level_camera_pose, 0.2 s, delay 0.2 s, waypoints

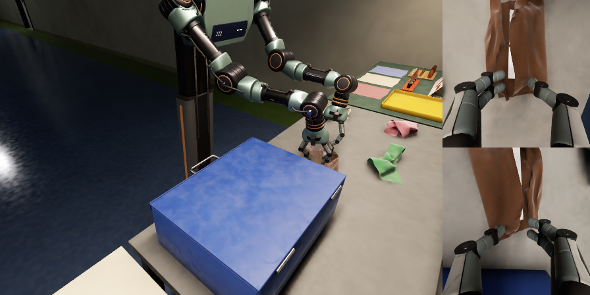R 361 557 807, 26 96 12, 87 -17 -47, 36, tips 0 -28 146, 12 26 147, -12 26 147. L 444 557 939, -20 96 -22, -88 -7 47, 36, tips 0 27 145, 12 -26 146, -12 -26 147. Base. Camera 1458, 0 54 84, 100 0 0
R590639452526596512587483453036t500500500i500500500m500500500 L611639485480596478412493547036t500500500i500500500m500500500 B500500500

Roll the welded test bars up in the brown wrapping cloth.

R600643452539592506579469448036 L615644479493594467417513554035t500499500
